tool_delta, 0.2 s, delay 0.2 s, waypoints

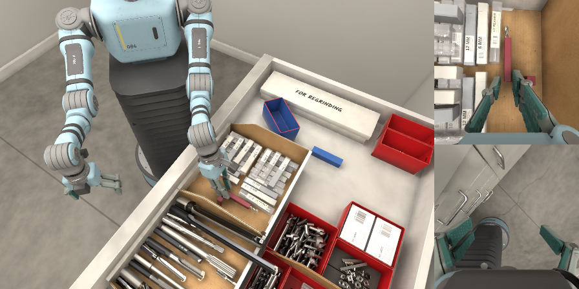R -382 794 330, 0 100 0, -98 0 -21, 120. L 14 807 348, 27 92 -27, -53 -9 -84, 23. Camera 839, -1 84 54, 100 1 0

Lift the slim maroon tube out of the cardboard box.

R500500501 L517499513499497500500
